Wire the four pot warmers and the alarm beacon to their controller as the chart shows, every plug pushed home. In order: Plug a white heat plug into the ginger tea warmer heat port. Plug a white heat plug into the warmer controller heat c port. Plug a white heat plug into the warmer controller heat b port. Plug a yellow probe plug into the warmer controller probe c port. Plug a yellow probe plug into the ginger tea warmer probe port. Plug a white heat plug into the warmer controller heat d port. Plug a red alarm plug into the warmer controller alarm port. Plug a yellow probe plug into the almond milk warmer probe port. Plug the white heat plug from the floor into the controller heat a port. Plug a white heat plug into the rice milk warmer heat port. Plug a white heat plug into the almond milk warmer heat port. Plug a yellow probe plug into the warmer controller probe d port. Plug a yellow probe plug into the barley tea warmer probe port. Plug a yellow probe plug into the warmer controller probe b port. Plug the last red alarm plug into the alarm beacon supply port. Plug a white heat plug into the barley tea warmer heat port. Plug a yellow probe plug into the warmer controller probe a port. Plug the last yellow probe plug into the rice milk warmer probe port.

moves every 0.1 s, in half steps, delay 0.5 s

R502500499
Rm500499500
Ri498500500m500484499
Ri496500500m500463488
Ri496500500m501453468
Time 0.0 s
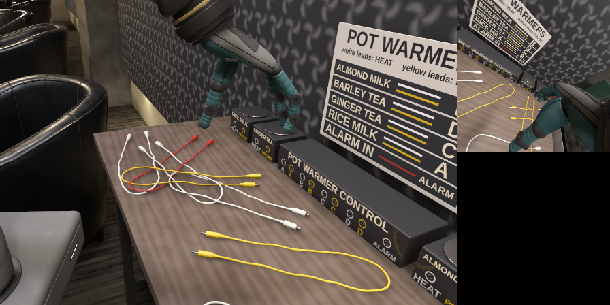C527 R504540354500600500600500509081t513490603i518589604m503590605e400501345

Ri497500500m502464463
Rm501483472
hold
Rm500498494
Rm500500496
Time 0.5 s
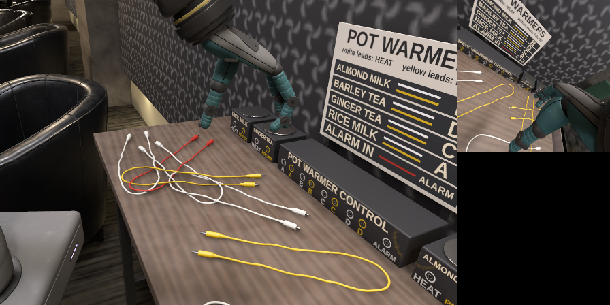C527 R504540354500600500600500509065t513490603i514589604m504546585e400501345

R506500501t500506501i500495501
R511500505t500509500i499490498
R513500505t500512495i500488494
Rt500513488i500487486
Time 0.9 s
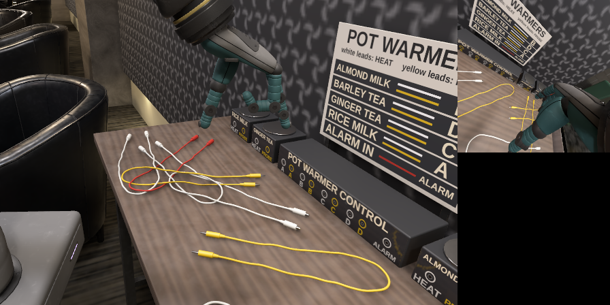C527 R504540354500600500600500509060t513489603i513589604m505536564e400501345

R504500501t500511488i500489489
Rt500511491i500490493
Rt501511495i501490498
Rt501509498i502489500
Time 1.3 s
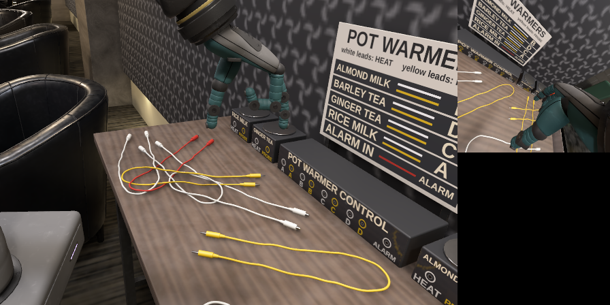C527 R505540355500600500600500509043t513501602i513576601m505537562e401500345

Rt501505499i501495500
Ri500496500
R503500497t500504500i500498500
Rt499498500i500497499
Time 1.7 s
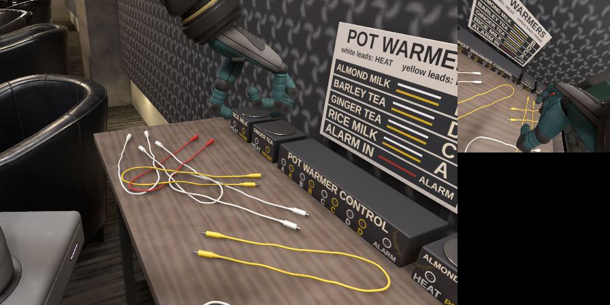C527 R505540355500600500600500509025t513513591i513564592m505537562e402500346

Rt500505499i502491497m501500498
Rt500503500i500499500m501500500
Rt500504499i500497499m500500499
Rt500501500i499504501m500500501
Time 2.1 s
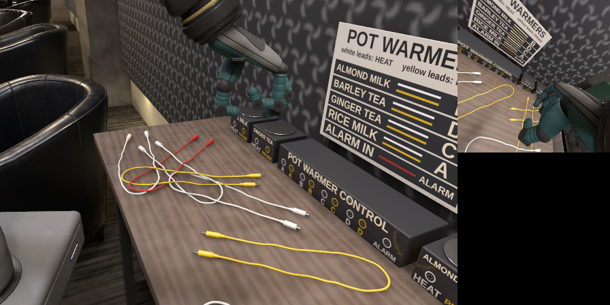C527 R506540355500600500600500509016t514519590i514557592m505537562e402500346

R500498500
R500488500e500488500
R502470500e500472500
R502454499e502458500
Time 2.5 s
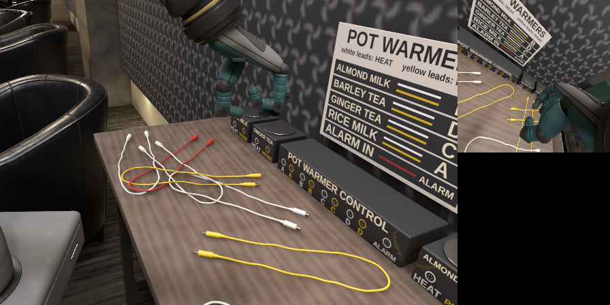C527 R506540355500600500600500509009t514523590i515553590m505537561e402500346

R502446499e502452500
R500446498e500452500
R500454498e500452500
R502472499e500462500
hold
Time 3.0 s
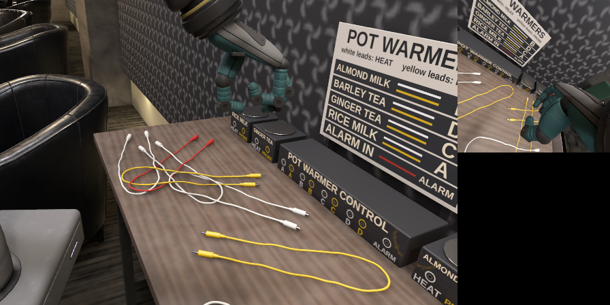C527 R506535355500600500600500509011t514523590i514556591m505537562e402496346

hold
hold
hold
hold
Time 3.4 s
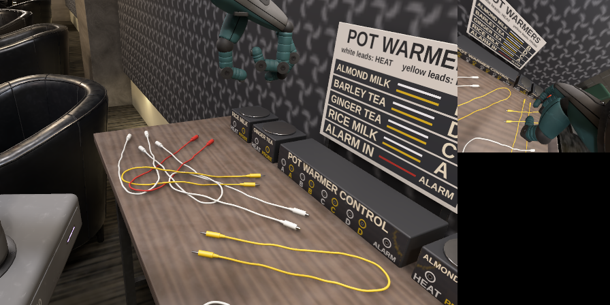C527 R506527355500600500600500509011t514523590i514556591m505537562e402488346

E498501
E486508
E472516
E466519
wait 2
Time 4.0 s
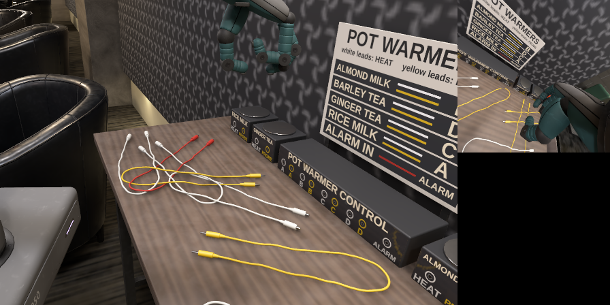C527 R506527355500600500600500509011t514523590i514556591m505537562e402487346

hold
hold
hold
hold
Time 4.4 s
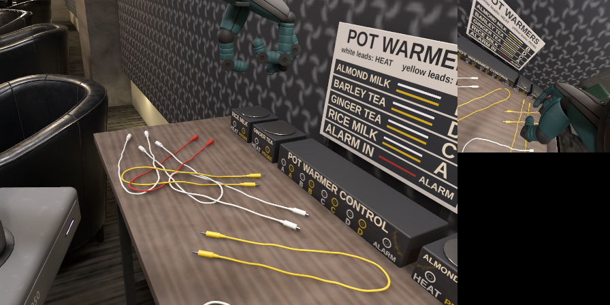C527 R506527355500600500600500509011t514523590i514556591m505537562e402487346

hold
B501501501
B507505507
B517512518
B528520529
B536527538
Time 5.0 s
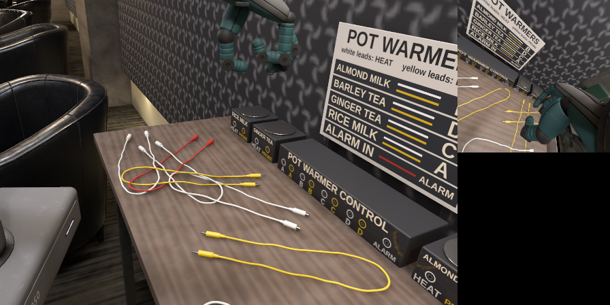C527 R506527355500600500600500509011t514523590i514556591m505537562e402487346

B543533546
B547537551
B550538554
B550538554
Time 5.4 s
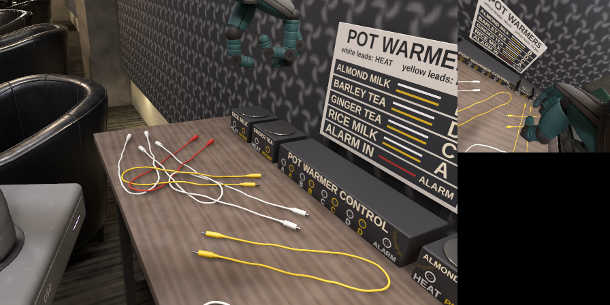C527 R513526369500600500599500516011t514523590i514556591m505537562e408487352

B547537551
B542533545
B536527538
B528520529
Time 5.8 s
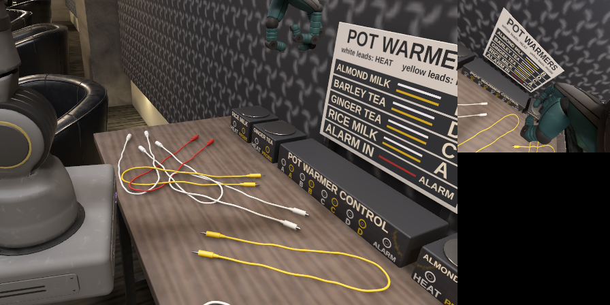C527 R526527406500600500595500531011t514523590i514556591m505537562e425487371

B517512518
R498498495 B507505508
hold
hold
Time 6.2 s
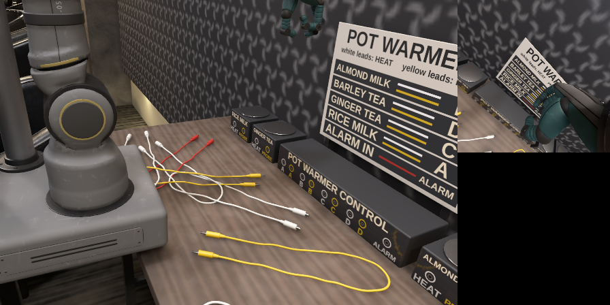C527 R533527438500600500590500543011t514523590i514556591m505537562e437487392

hold
hold
hold
R503504499501504503500
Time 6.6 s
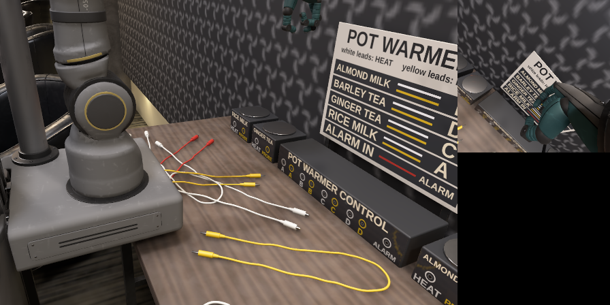C527 R533526443500600500589500545011t514523590i514556591m505537562e440487397

R504514500503510508500
R508526502506520514500
R512540504509530522500
R514556503513542529500
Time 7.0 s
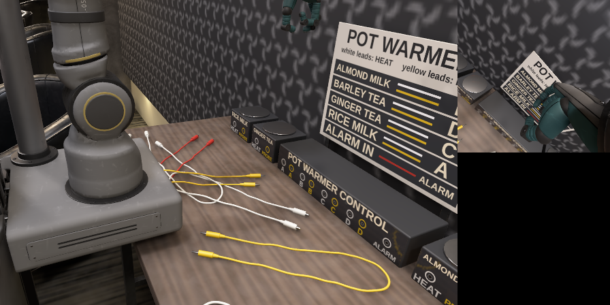C527 R533527443500600500590500545011t514523590i514556591m505537562e440487397

R517570502512554535500
R518584500510564538500
R518594500509574540500
R515604496505584540500
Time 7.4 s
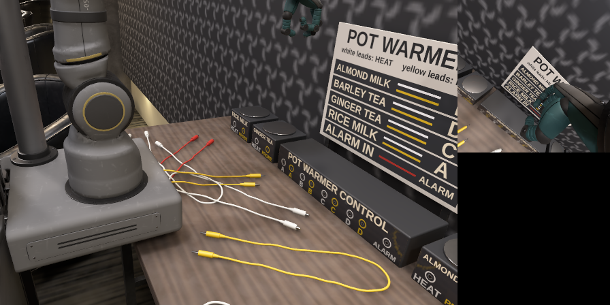C527 R534532444490599505595508531011t514523590i514556591m505537562e443487399

R513610491499594538500e562516542
R512614484494600535500e563520549
R511616479486604529500
R507616468479606523500
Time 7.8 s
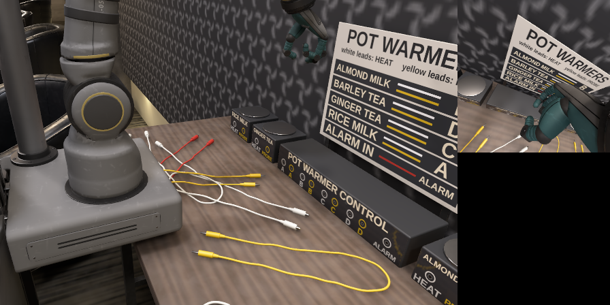C527 R536545444473595518596528498011t514523590i514556591m505537562e452487403

R502614461471606517500
R497606452467602508500
R493596447462596501500
R491584446458590495500
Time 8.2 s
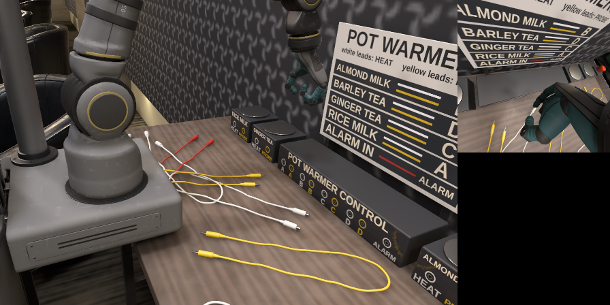C527 R539569442469588536562547437011t514523590i514556591m505537562e463491412

R489572445458580490500e536544545
R488560447459570488500e530540538
R488548452462558486500e525536530
R489536459467548486500e520532528
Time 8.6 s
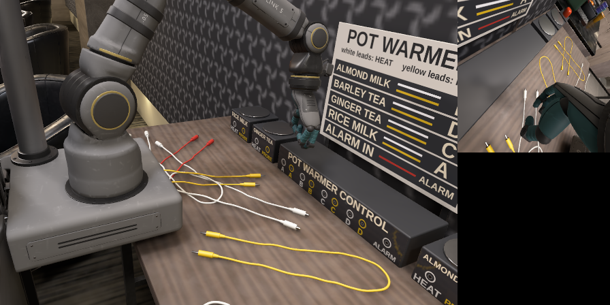C527 R539587434484593533513535407011t514523590i514556591m505537562e473498421

R492526467473536487500e513526522
R494518477480524490500e510518516
R497510487489514495500
hold
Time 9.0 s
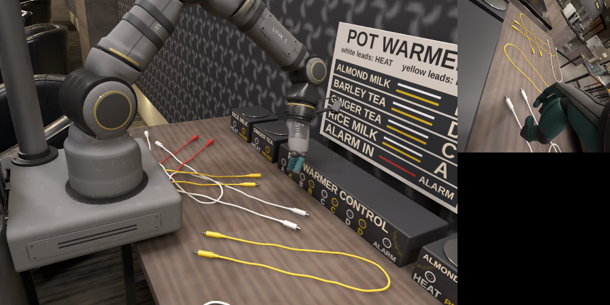C527 R537600423503600508466508406011t514523590i514556591m505537562e479505429

R501500498498502499500
hold
hold
R504512500t501498500i500502500
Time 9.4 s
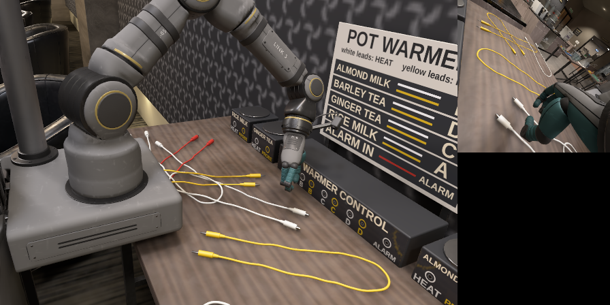C527 R536603418509599495452500412011t514523590i514556591m505537562e481509432

R511526501t500498500
R517544502
R519554503502502501500
R516556504
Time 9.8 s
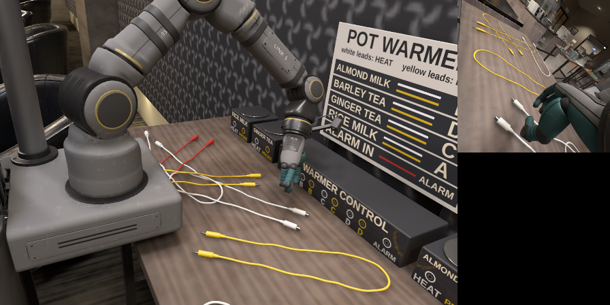C527 R536603418510599495452500412011t514523590i514556591m505537562e481509432

R513550502
R506532501500500500500
hold
hold
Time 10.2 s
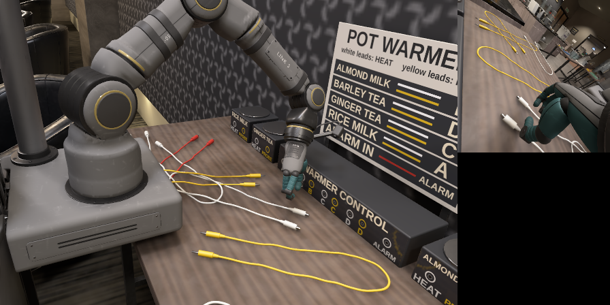C527 R539612419509599495451500413014t514521590i514558591m505537562e485515434

hold
hold
hold
R501500498
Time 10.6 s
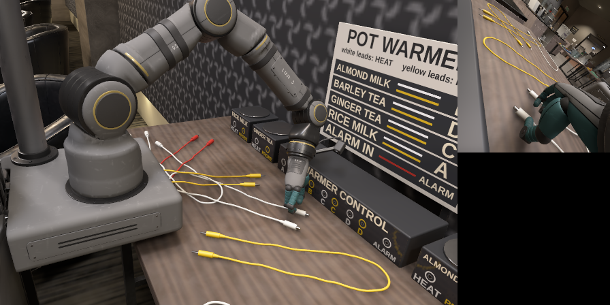C527 R540617419509599495451500413014t514521590i514558591m505537562e488520435

R501504498
R501508498
R500510500
R500510500
R500510500
R501510498
R501510498
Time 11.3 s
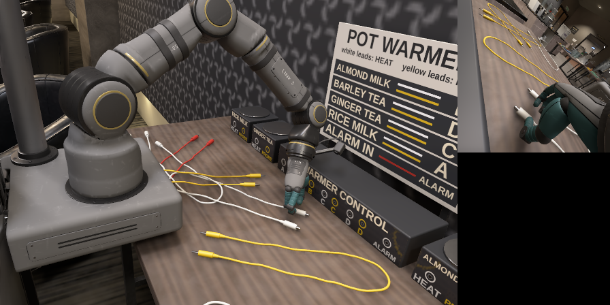C527 R540618419509599495451500413014t514521590i514558591m505537562e488520435

R500510500
R500512500
R500510500
R501510498
